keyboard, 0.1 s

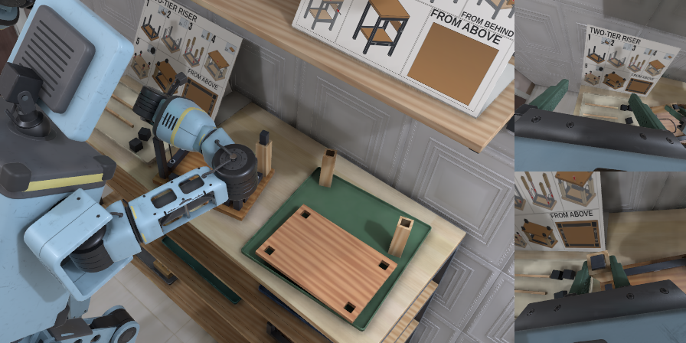R -183 1008 1142, 34 68 65, 89 0 -46, 33. L -491 808 1326, 51 65 57, 74 1 -68, 110. Base. Camera 1158, 1 74 67, 100 -1 0

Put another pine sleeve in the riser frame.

R> a1 f6 s1 x33
